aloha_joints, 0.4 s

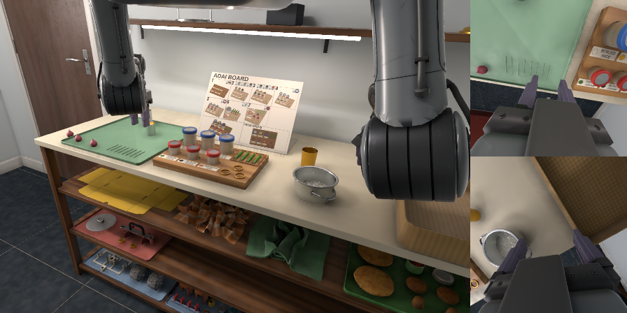R joints -30 13 14 124 -43 -74 64, 315 -337 958, 32 -13 -94, -39 -92 0, 94. L joints -1 -3 42 100 -9 -97 -31, 337 480 926, 0 -1 -100, 3 -100 1, 42. Torso joints 617. Base. Camera -441 -271 1289, 82 38 -43, 43 -90 3
[-0.014, -0.050, 0.727, 1.741, -0.162, -1.701, -0.542, 0.45, -0.515, 0.222, 0.241, 2.171, -0.755, -1.283, 1.112, 1.00, 0.617, 0.000, 0.000, 0.000]

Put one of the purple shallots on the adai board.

[0.062, 0.067, 0.927, 1.512, -0.205, -1.604, -0.698, 0.45, -0.514, 0.221, 0.243, 2.171, -0.757, -1.284, 1.112, 1.00, 0.617, 0.000, 0.000, 0.000]
